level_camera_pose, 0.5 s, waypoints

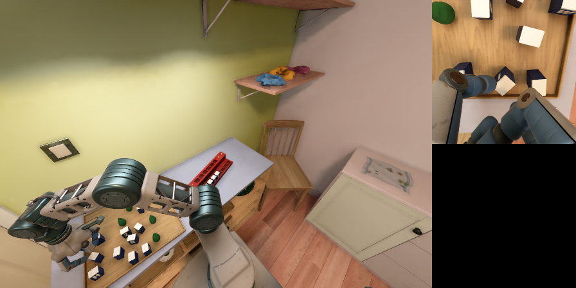R -494 673 182, 0 100 0, -15 0 -99, 32, tips 0 -26 157, -23 0 98, 0 24 157, -21 0 125. Base. Camera 1576, 0 62 79, 100 0 0
R376668296500600500485500401032t500500500i500500500m500500500r500500500 B500500500

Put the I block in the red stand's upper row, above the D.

R375681295500600500487500401032
